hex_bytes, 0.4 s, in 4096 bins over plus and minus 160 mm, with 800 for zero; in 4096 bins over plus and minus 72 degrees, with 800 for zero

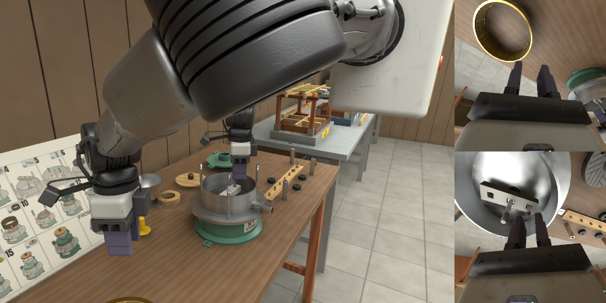R 38 350 794, 0 100 0, 1 0 100, 19. L -173 316 428, 0 100 0, 1 0 100, 30. Base. Camera 505, 0 34 94, 100 -1 0

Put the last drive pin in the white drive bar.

72A92D59880280582EB52800800800800800800AEC800800800
